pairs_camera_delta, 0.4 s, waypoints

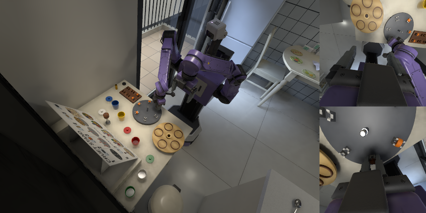R -14 5 1066, -13 60 79, -36 -77 53, 19. L 114 -64 783, -14 60 79, -73 -60 33, 94. Base. Camera 885, 14 -60 -79

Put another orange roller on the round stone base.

R: position x=+0 y=+0 z=+1 grip=+11 | L: position x=+0 y=+0 z=+0
